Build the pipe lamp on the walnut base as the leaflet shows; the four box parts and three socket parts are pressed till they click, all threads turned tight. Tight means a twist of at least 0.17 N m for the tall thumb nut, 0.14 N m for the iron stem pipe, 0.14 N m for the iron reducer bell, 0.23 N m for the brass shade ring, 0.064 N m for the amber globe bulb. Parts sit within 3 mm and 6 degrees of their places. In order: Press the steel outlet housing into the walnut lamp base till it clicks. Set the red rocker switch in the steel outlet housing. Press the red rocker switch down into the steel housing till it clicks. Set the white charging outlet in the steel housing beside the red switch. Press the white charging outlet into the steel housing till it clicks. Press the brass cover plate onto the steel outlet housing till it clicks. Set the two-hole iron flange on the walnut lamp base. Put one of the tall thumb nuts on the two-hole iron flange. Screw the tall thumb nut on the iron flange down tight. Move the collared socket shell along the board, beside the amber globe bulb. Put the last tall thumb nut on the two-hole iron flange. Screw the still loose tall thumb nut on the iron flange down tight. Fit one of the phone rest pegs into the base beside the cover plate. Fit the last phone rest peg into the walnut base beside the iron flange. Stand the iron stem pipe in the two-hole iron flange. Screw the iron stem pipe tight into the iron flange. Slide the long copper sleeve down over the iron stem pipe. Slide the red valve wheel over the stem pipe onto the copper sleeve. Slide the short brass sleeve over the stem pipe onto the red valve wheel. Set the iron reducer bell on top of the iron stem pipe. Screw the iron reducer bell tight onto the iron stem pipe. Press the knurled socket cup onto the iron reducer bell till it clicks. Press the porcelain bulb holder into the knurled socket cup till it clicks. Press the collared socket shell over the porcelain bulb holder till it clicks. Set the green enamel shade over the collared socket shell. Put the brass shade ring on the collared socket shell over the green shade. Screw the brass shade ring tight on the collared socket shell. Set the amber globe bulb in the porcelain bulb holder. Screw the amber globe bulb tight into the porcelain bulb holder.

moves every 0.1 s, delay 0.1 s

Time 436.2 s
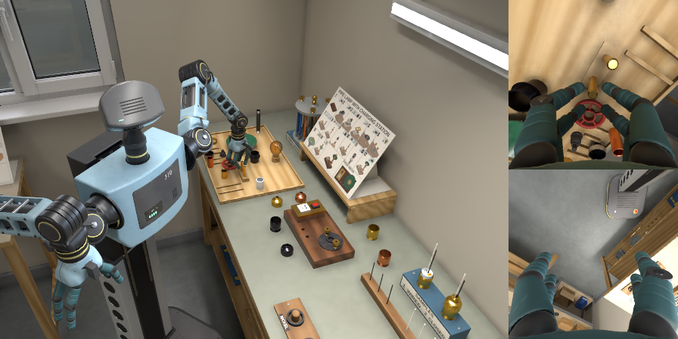C536 R416687391500600500551500586112t519434631i519566631m481566631r481434631e347652417 L484777637500600500433500426023t519520631i519480631m481481631r481519631e448660610

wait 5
L500500499
hold
hold
hold
Lt500494500i500505500m500505500r500495500
hold
Lt500494500i500505500
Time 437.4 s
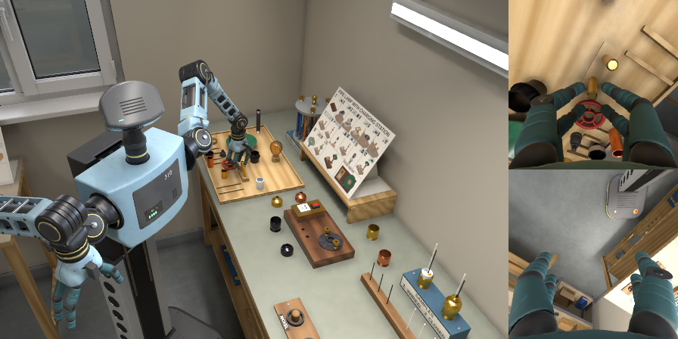C536 R416687391500600500551500586112t519434631i519566631m481566631r481434631e347652417 L484777637500600500433500426019t519517631i519482631m481482631r481518631e448661610

Lt500494500i500505500m500505500r500495500
Lt500494500i500505500m500505500r500495500
Lt500494500i500505500
Lt500500499i500500499m500505500r500495500
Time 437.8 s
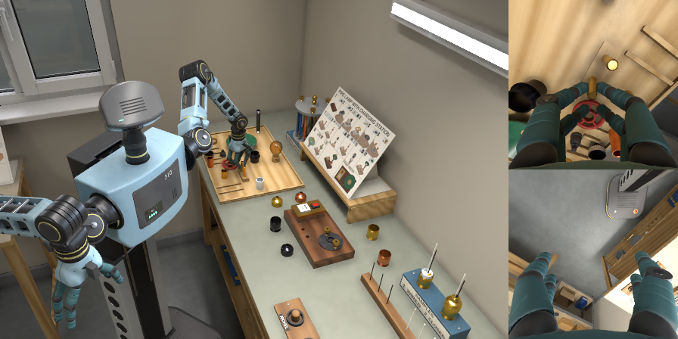C536 R415687390500600500551500586112t519434631i519566631m481566631r481434631e347652417 L484777637500600500433500426009t519511632i519486632m481487631r481512631e448661610

Lm500505500r500495500
Li500501499m500505500
Lm500505500r500495500
Lt500497499i500504499m500503499r500497499
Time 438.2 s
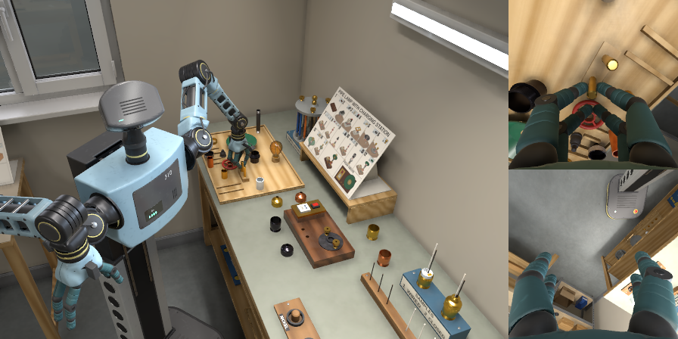C536 R416687391500600500551500586112t519434631i519566631m481566631r481434631e347652417 L484777637500600500433500426010t519512631i519485631m481493631r481507631e448661610

Lt500492497i500511496m500509495r500490495
Lt500488495i500518492m500516491r500484491
Lt500488494i500519491m500517490r500483490
Lt500488495i500519491m500517491
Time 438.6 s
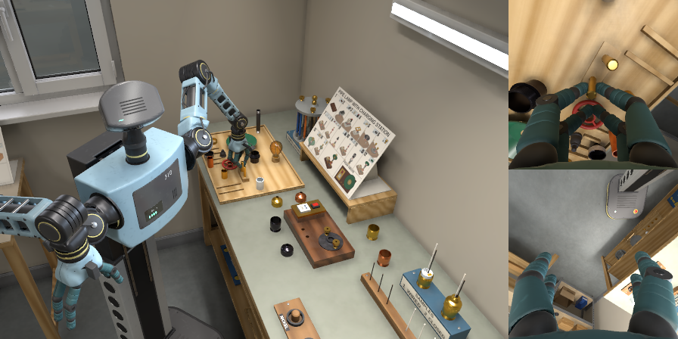C536 R416687391500600500551500586112t519434631i519566631m481566631r481434631e347652417 L484777637500600500433500426007t519510630i519487631m481494630r481505630e448661610

hold
L500497500
L500490500
L501481499500499500500
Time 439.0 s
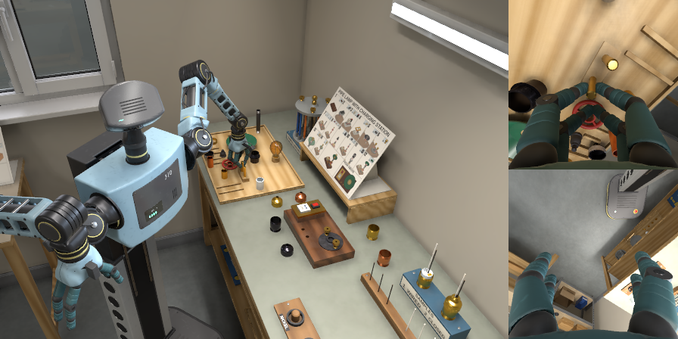C536 R416687391500600500551500586112t519434631i519566631m481566631r481434631e347652417 L484776637500600500433500426006t519509630i519487631m481494630r481505630e448660610

L506470497500496500500
L514464494500492500500
L532465488500486500500
L551473479500480500500
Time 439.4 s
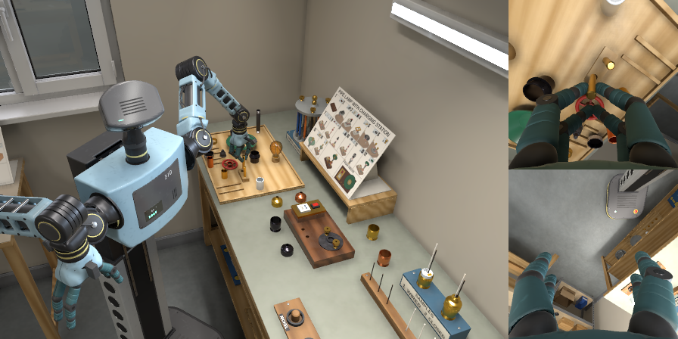C536 R415687391500600500551500586112t519434631i519566631m481566631r481434631e347652417 L488766636500600501439501421006t519509630i519487631m481494630r481505630e447654606

L566483471500475500500
L572491464499471500500
L572497457499468499500
L569499451499466499500
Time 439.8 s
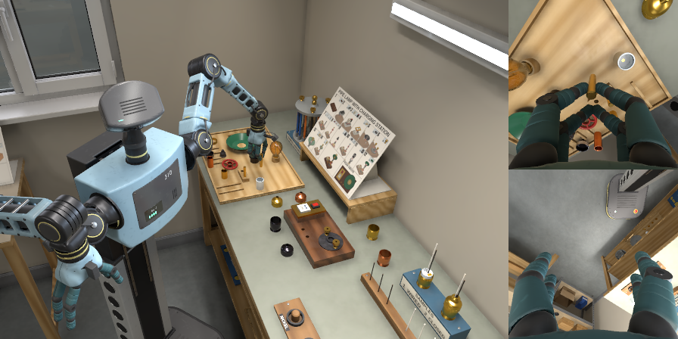C536 R416687390500600500551500586112t519434631i519566631m481566631r481434631e347652418 L508761627499600501462500408006t519509630i519487631m481494630r481505630e457652604

L565500445500465499500e554499482
L561500440500464499500e552499477
L556500436500463499500
L551499432500462499500
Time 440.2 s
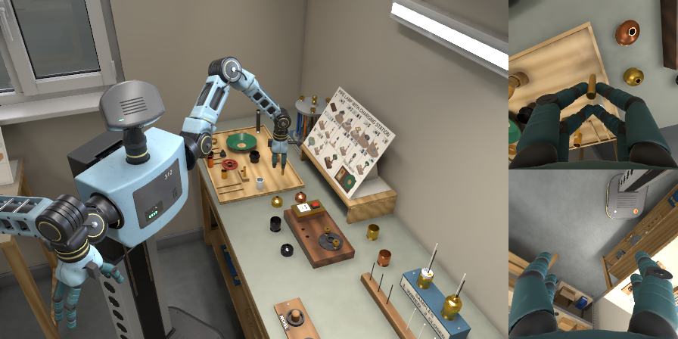C536 R416687391500600500551500586112t519434631i519566631m481566631r481434631e347652418 L530761610499600501501501400006t519509630i519487631m481494630r481505630e475652599

L543495428499462498500
L535490423499463498500e529495468
L526484421499463498500e519494475
L518481419499464499500e513497483
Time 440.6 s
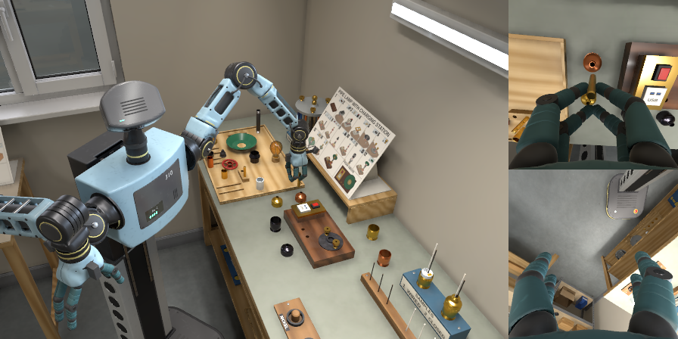C536 R416687390500600500551500586112t519434631i519566631m481566631r481434631e347652418 L545759582499600501547501412006t519509630i519487631m481494630r481505630e491650586

L510483419500465499500e512501487
L504489419499466499500e514505489
L500497423499469499500e517509488
L497503429499472499500e520512487
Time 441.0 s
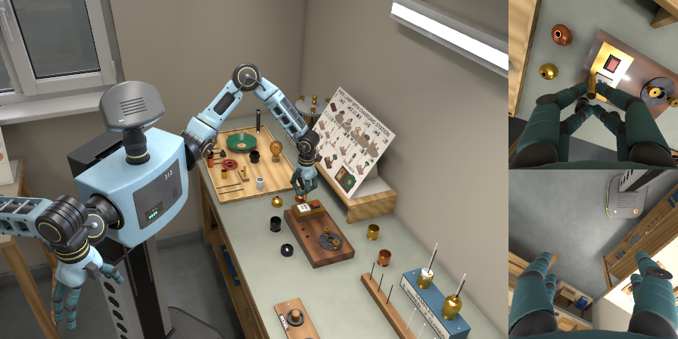C536 R416687390500600500551500586112t519434631i519566631m481566631r481434631e347652418 L548755559499600501574501433006t519509630i519487631m481494630r481505630e494650582

L494510438499477499500e521514487
L493515448499480499500e521516488
L493520463499484499500e519518491
L495523476499488499500e517519494
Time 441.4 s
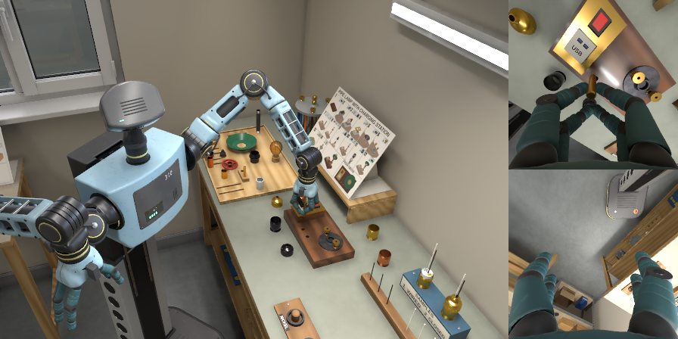C536 R416687390500600500551500586112t519434631i519566631m481566631r481434631e347652418 L546759538499600501589501455006t519509630i519487631m481494630r481505630e501654577

L497522488e513518499
L499518496e509515501
L499511500499499500500
hold
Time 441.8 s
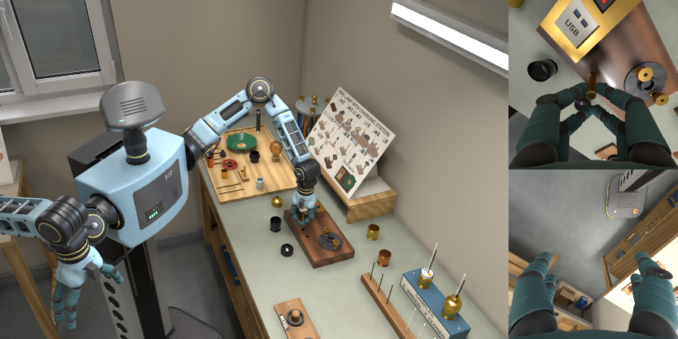C536 R416687390500600500551500586112t519434631i519566631m481566631r481434631e347653418 L545766534500600501593500463006t519509630i519487631m481494630r481505630e506661576

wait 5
L499499501
hold
L499499501
hold
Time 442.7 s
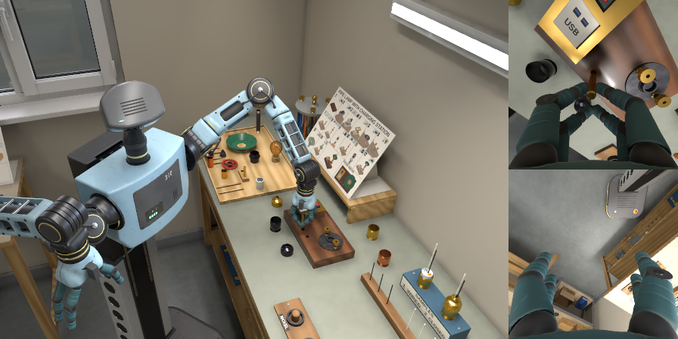C536 R416687390500600500551500586112t519434631i519566631m481566631r481434631e347653418 L545766534500600500593500463006t519509630i519487631m481494630r481505630e506661576

hold
L499491501
L499482501
L499473501
L499470500
L499473500
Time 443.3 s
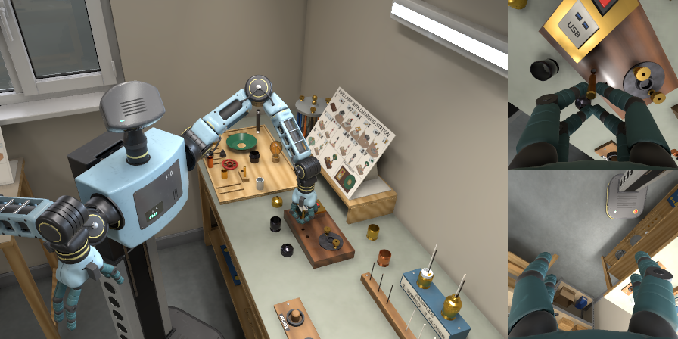C536 R416687390500600500551500586112t519434631i519566631m481566631r481434631e347653418 L545762534500600500593500463006t519509630i519487631m481494630r481505630e504659578

L499478500
hold
L499493501
Lt500489495i500520490
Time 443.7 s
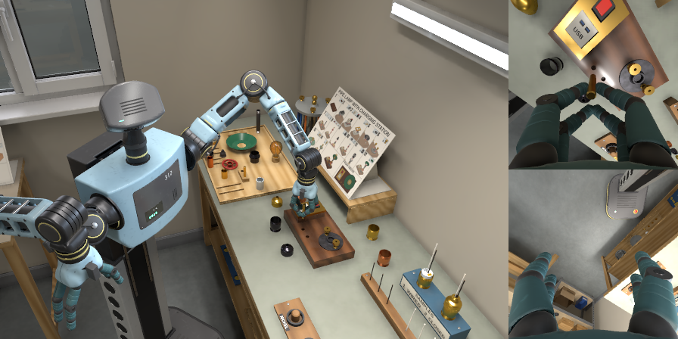C536 R416687390500600500551500586112t519434631i519566631m481566631r481434631e347652418 L545754534500600500593500463006t519509630i519487631m481494630r481505630e501657580

hold
hold
hold
L500499503500499500500
L502496508500498500500
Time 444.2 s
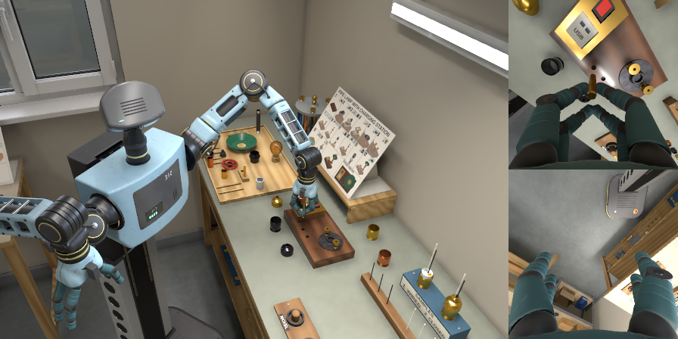C536 R416687390500600500551500586112t519434631i519566631m481566631r481434631e347653418 L545754534500600500593500463006t519509630i519487631m481494630r481505630e501656580

L505491515500496500500
L507486524500493500500
L509483533500490500500e486504524
L508481541500488499500e483507530
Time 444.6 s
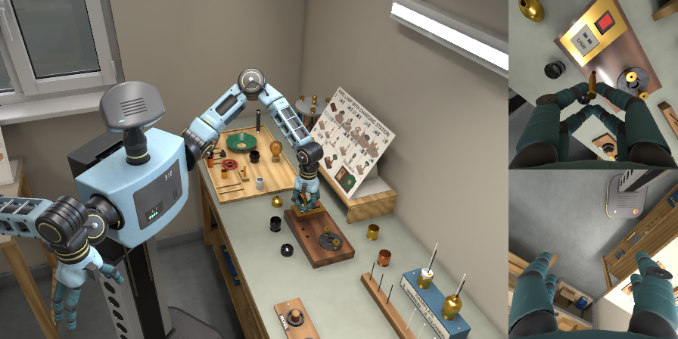C536 R416687390500600500551500586112t519434631i519566631m481566631r481434631e347653418 L548750541500600500595500469006t519509630i519487631m481494630r481505630e498657585

L505482545500486500500e480511534
L501485547500485500500e478514535
L497490544501485500500e478522536
L493496537501487500500e479530536
